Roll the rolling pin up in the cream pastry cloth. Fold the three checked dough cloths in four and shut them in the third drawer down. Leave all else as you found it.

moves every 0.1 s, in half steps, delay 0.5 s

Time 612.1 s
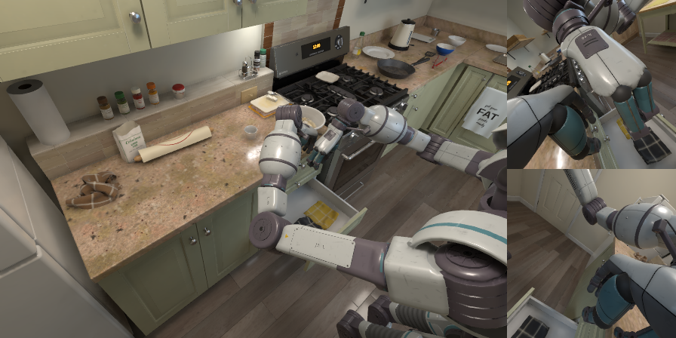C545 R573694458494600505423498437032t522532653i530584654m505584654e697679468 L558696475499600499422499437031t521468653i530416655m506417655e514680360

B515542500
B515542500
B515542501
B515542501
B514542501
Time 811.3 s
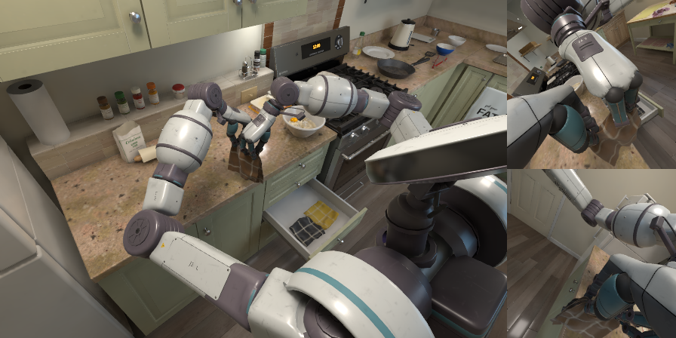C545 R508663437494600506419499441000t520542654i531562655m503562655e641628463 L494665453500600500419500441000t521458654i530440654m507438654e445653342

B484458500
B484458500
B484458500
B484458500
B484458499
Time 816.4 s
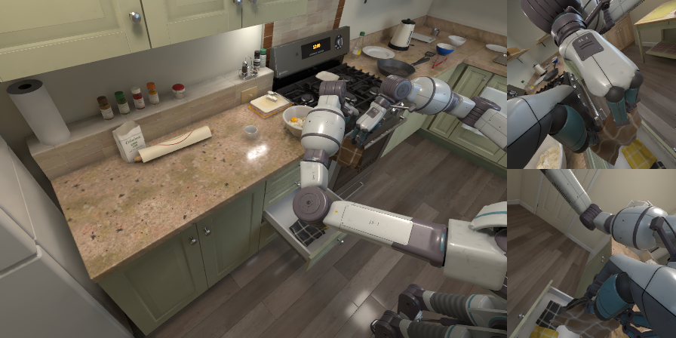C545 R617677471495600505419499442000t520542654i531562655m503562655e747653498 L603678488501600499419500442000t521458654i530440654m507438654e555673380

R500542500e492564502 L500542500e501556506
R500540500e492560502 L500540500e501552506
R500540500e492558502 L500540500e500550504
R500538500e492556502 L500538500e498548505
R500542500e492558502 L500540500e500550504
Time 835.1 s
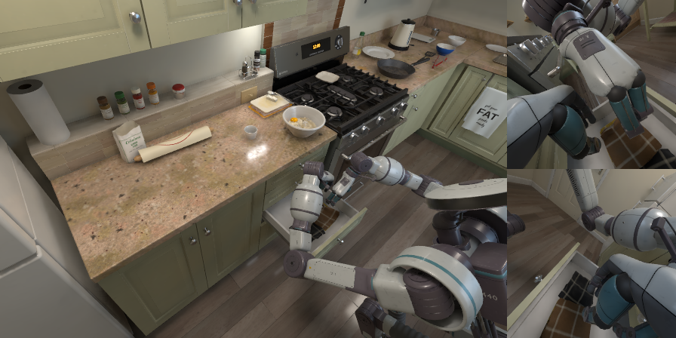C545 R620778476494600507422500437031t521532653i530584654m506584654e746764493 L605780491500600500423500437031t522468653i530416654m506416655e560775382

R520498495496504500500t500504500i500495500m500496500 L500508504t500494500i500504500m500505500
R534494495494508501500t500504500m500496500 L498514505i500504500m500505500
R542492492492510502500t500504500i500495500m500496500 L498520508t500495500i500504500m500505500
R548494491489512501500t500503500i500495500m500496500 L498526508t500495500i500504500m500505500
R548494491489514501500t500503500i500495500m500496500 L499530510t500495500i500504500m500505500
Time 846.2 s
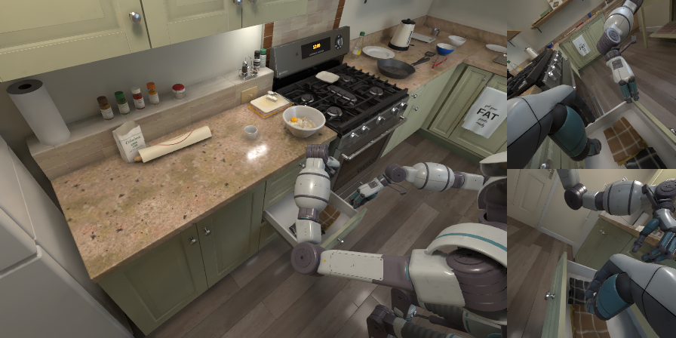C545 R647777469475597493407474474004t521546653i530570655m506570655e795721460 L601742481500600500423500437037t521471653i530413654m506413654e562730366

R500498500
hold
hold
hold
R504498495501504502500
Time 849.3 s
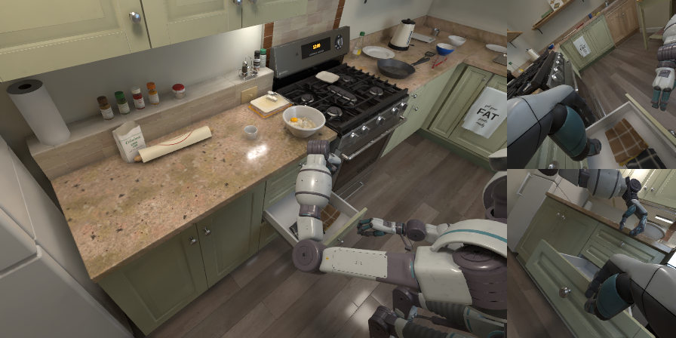C545 R657809444452585521422448535004t521546653i530570655m506570655e803745379 L601738481500600500423500437037t521471653i530413654m506413654e562726366

R491526505500504500500
R497514502
hold
hold
hold
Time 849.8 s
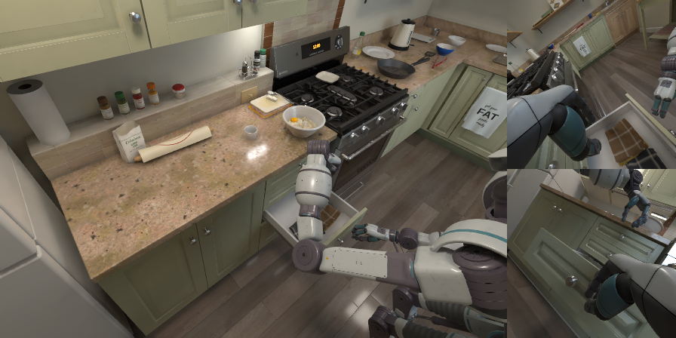C545 R654820446451584524425445538004t521546653i530570655m506570655e797750376 L601738481500600500423500437037t521471653i530413654m506413654e562726366

R494500506
R489500513
R487500517
R485500518
R485500518
R485500518
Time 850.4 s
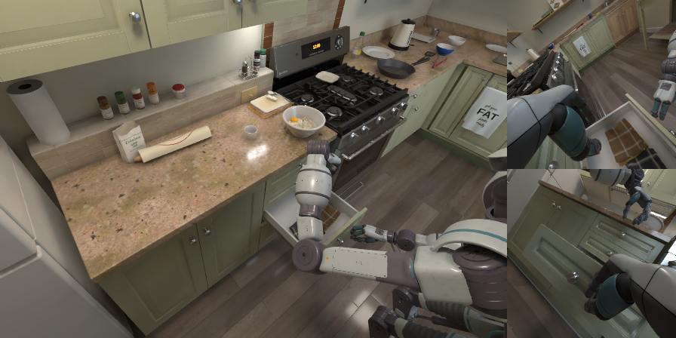C545 R653822446452584525426446539004t521546653i530570655m506570655e794752375 L601738481500600500423500437037t521471653i530413654m506413654e562726366

R482500522
R482500522
R481500522
R480500525m500502501
R476500530m500503501
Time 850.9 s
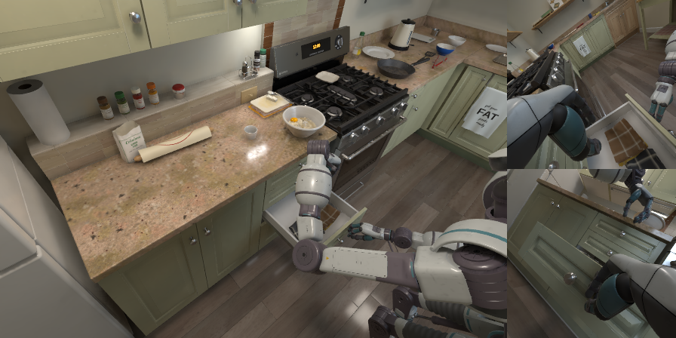C545 R650822450452584525426445539003t521546653i530570655m506569654e791754378 L601738481500600500423500437037t521471653i530413654m506413654e562726366

R473500534
R468500537
R467500539
R465500540m499503501
R464498541
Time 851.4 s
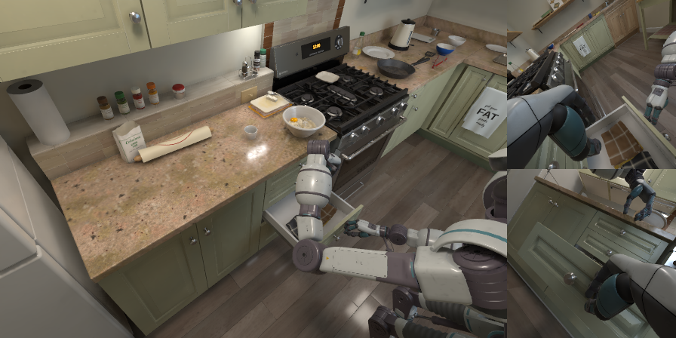C545 R645822456451584525426445539003t521546653i530570655m506569654e787757383 L601738481500600500423499437037t521471653i530413654m506413654e562726366

R464498541m499503501
R466500542
R466500542
R466498542
R466498542m500503501
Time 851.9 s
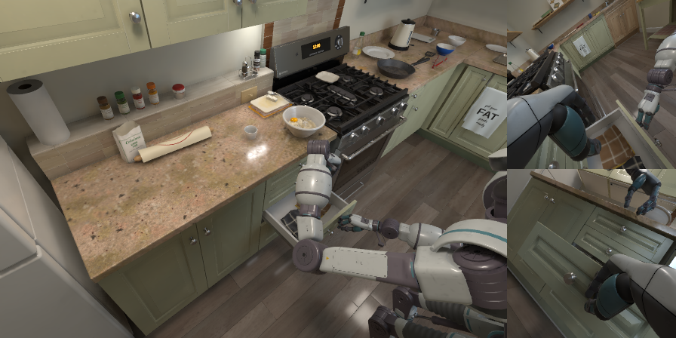C545 R637822465451584525426445539003t521546653i530570655m506569654e779760391 L601738481500600500423499437037t521471653i530413654m506413654e562726366

R466498542m500503501
R466500542m500503500
R465500540
R465500540
R464498541m500503501
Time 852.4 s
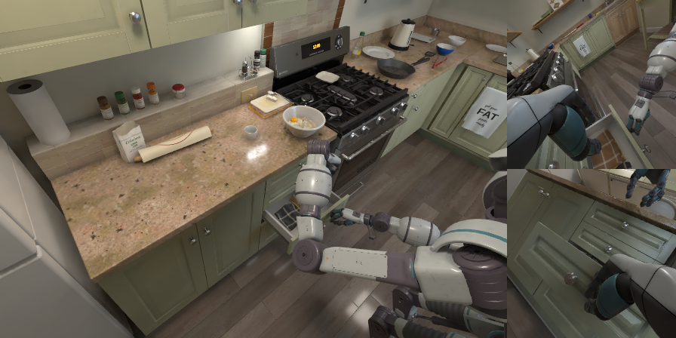C545 R629822475452584525426445539004t521546653i530570655m505570655e771763401 L601738481500600500423499437037t521471653i530413654m506413654e562726366

R465498543
R466498542
R465498540e460502532
R465498540e459500530
R465498540e461498536
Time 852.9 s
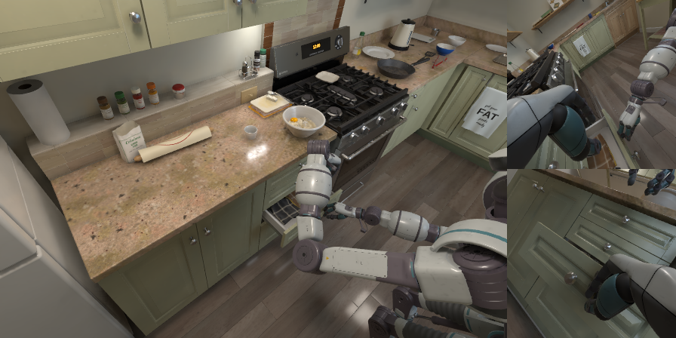C545 R620823485451584525426445539004t521546653i530570655m506570654e763764410 L601738481500600500423499437037t521471653i530413654m506413654e562726366

R465498540e465496540
R467500539e467494539
R470500536e468492537
R473498534e470492533
R476498530e475494528
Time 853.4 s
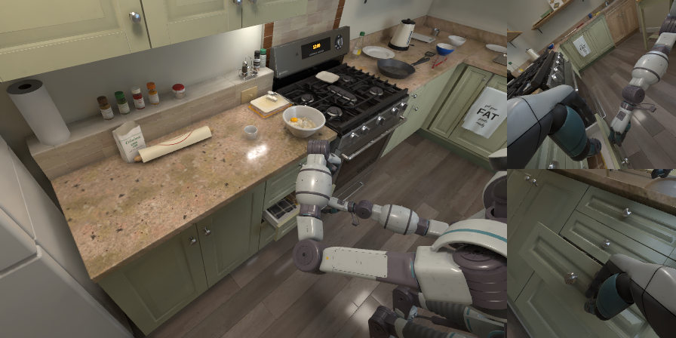C545 R612822495451584525426445539004t521546653i530570655m506570654e753764419 L601738481500600500423499437037t521471653i530413654m506413654e562725366

R480500525e478494526
R483498519m500502502e482494522
R491498512e489496513
Re496498505
R498500501
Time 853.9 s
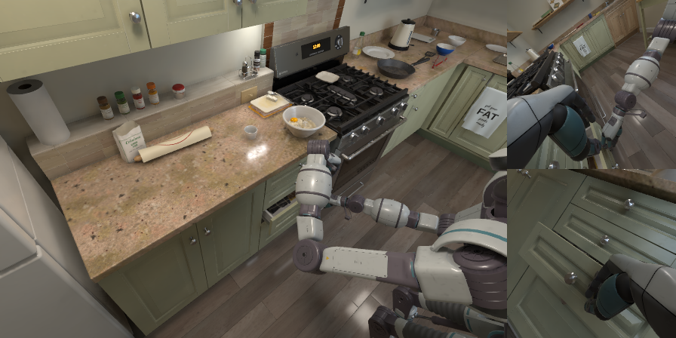C545 R605822503451584525426445539004t521546653i530570655m506571654e747763427 L601738481500600500423499437037t521471653i530413654m506413654e562725366

hold
Rm500502500
R496500505
R493502508
R490502510
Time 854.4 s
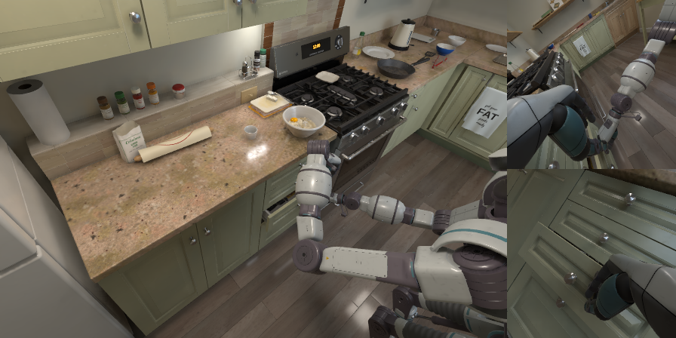C545 R601822507452584525426445539004t521546653i530570655m506570655e743761431 L601738481500600500423500437037t521471653i530413654m506413654e562725366

R490500510
R492500509
R492500509m499503501
R490500510
R491500512
R491500512
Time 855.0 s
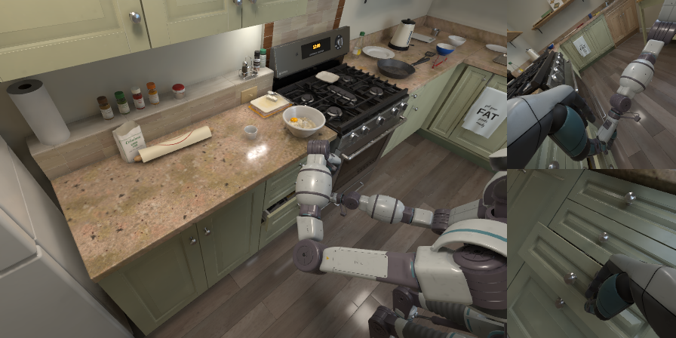C545 R600822508451584525426445539004t521546653i530570655m506570655e742761432 L601738481500600500423500437037t521471653i530413654m506413654e562725366

R493500511
R493500511
R493500511
R491500512
R491500512
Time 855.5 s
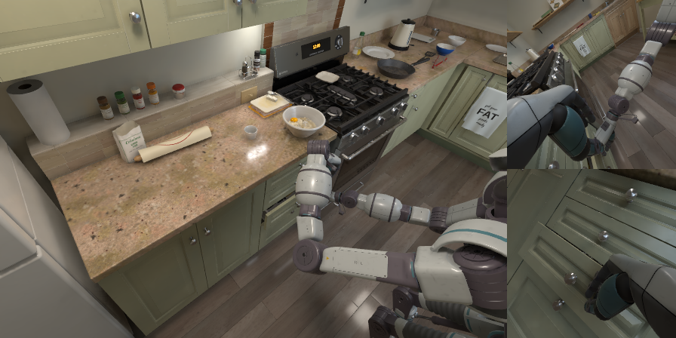C545 R598822511451584525426445539004t521546653i530570655m506570655e740760435 L601738481500600500423500437037t521471653i530413654m506413654e562725366

R493500511
R493500511m500503500
R493500511
R493500511
R492502509
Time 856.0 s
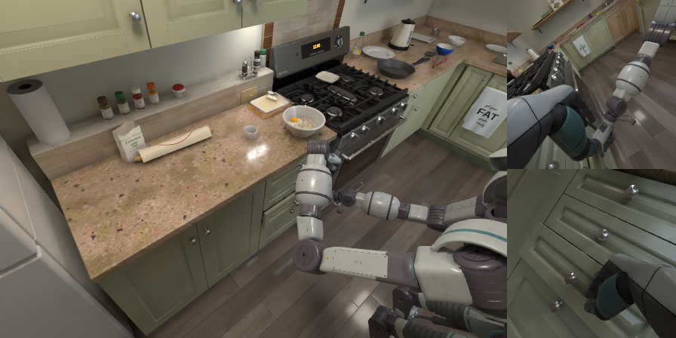C545 R596822513451584525426445539004t521546653i530570655m506570655e737759438 L601738481500600500423500437037t521471653i530413654m506413654e562725366

R492502509m500499500
R492500509m500498500
R493500508
R493500508m500498500
R492500509
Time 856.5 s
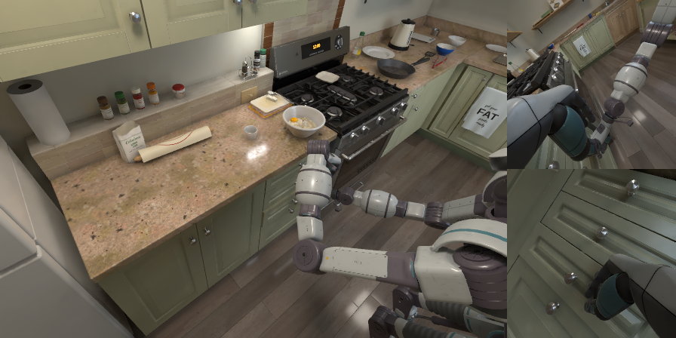C545 R594822516451584525426445539005t521546653i530570655m506573655e735757441 L601738481500600500423500437037t521471653i530413654m506413654e562725366

R491500512
R500502500m500503501
Rm500505502
Rm500505501
Rm500502501
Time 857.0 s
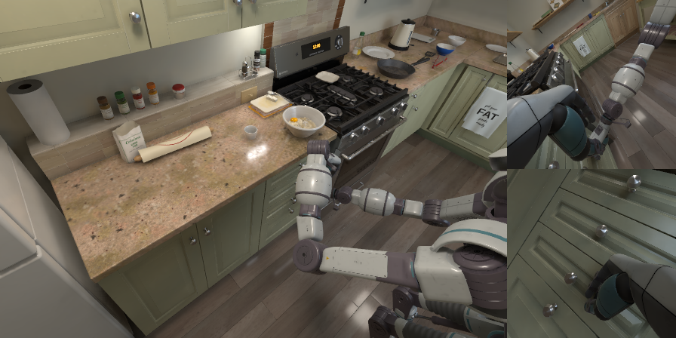C545 R592822517451584525426445539003t521546653i530570655m506569654e733756443 L601738481500600500423500437037t521471653i530413654m506413654e562725366

hold
Rm500502501
R502498499t500499500i500502500m499504500 Lt500502500i500499500m500498500
R509498492t500496500i500505500m499508500 L499498494t500505500i500495500m500495500
R520498482t500492500i500508500m499513500 L498496488t500508500i500492500m500492500
